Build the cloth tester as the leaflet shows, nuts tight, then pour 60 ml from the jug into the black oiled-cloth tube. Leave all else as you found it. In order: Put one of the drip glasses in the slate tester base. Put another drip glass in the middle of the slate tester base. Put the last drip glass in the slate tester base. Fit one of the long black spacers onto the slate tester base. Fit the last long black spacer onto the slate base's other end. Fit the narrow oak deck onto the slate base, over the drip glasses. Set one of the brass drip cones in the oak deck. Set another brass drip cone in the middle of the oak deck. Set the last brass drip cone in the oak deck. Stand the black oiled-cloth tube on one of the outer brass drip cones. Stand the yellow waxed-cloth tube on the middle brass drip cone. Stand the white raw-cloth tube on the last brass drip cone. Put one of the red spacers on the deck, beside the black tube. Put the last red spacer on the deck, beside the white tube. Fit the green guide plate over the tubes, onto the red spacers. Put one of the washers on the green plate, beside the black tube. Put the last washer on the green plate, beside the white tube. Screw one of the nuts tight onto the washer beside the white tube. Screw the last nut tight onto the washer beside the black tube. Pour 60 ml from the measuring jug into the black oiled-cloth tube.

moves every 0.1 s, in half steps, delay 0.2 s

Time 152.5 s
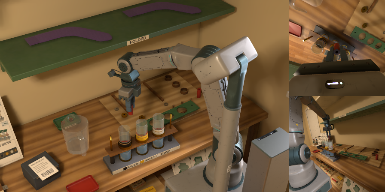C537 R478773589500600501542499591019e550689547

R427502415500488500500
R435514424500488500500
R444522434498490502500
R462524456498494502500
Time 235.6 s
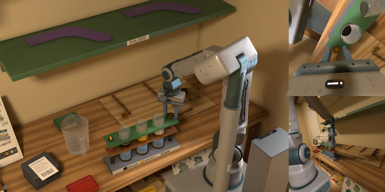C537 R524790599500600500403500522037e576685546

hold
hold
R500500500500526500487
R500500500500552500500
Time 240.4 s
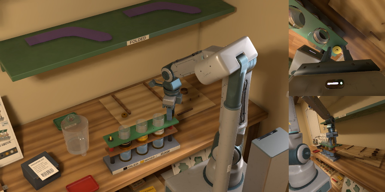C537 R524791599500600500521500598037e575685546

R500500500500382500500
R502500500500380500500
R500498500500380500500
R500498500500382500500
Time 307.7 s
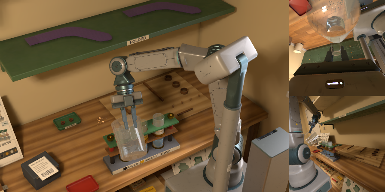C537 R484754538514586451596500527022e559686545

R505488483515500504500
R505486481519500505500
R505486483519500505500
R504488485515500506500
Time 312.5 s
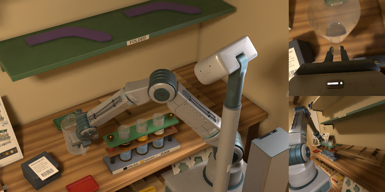C537 R428810576479587544590500544022e512709543

hold
hold
hold
hold
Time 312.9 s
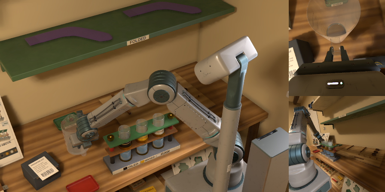C537 R428811576478586545590500544022e512709542

R500502500498500498528
hold
hold
R500500500498500500500
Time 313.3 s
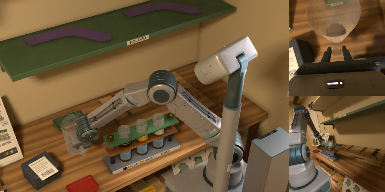C537 R428811576478587545590500544050e511710542

R503494495
R505482491
R509464480
R514446473
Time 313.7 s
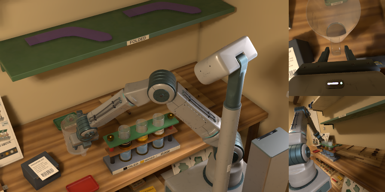C537 R428810576478587544590500544050e512709542

R517436467
R519432466
R517434467
R515438469
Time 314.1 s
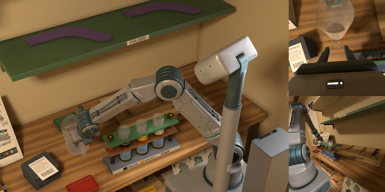C537 R431798570478587544590500544050e520703540

R514444473
R517450479
R528454475
R549460463
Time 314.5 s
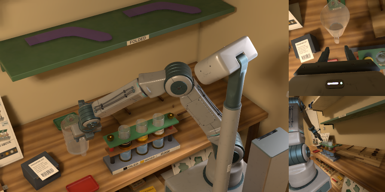C537 R434787564478587544590500544050e526698539

R562464449
R572468443
R566472446
R556474456
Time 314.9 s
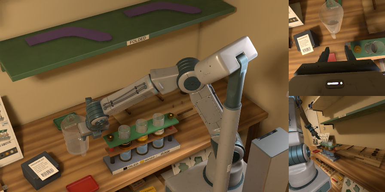C537 R444780557478587544590500544050e535694537

R541476469
R525478482
R513484492
hold
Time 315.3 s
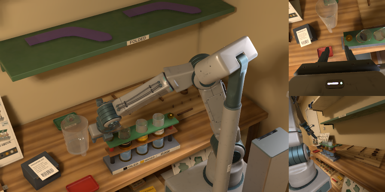C537 R454774548478587544590500544050e547689536

hold
hold
R500500500
hold
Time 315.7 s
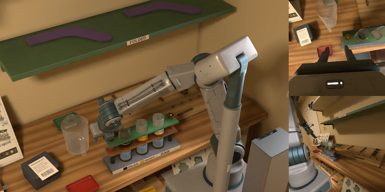C537 R455773548478587544590500544050e548689536

hold
hold
hold
hold
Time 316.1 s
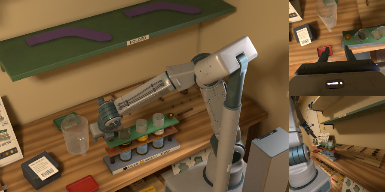C537 R455773548478587544590500544050e548689536

hold
hold
hold
hold
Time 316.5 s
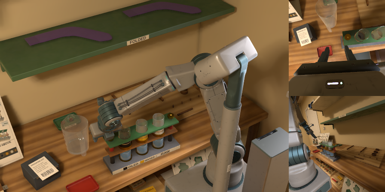C537 R455773548478587544590500544050e548689536

hold
hold
hold
hold
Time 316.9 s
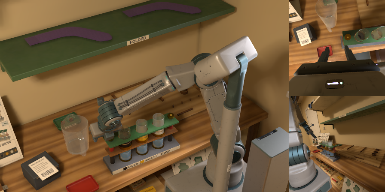C537 R455773548478587544590500544050e548689536

hold
hold
hold
hold
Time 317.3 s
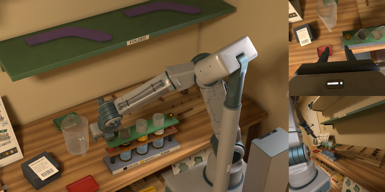C537 R455773548478587544590500544050e548689536

done
